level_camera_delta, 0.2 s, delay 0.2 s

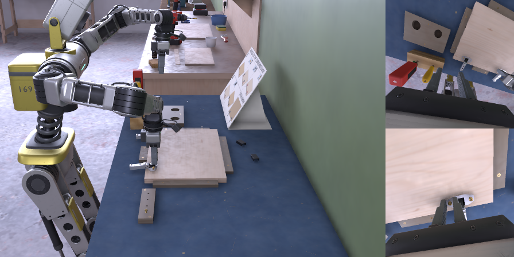R -129 760 1476, 0 100 0, 2 0 -100, 16. L -125 528 1830, -7 100 -4, 15 -3 -99, 37. Base. Camera 1647, 0 40 92, 100 -1 0

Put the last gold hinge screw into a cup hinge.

R501474492500500500500 L488496527497535494508 B500500500
